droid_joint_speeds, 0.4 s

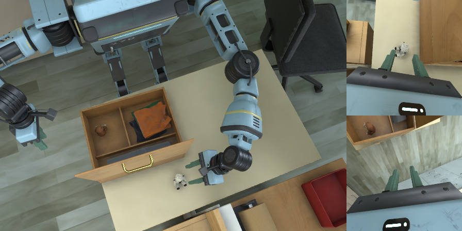R joints 118 80 -63 123 96 -103 -45, 414 -394 1081, 26 0 -96, 96 -4 26, 30. L joints 108 12 -83 44 120 -74 -76, 645 23 906, -12 -65 -75, -98 17 0, 46. Torso joints 403. Base. Camera 786 -108 2017, -32 13 -94, 34 94 1

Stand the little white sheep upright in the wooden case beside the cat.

[0.00, 0.00, 0.00, 0.00, 0.00, 0.00, 0.00, 0.73, -0.10, -0.13, 0.00, -0.08, -0.06, 0.10, -0.02, 0.58, 0.000, 0.000, 0.000, 0.000]
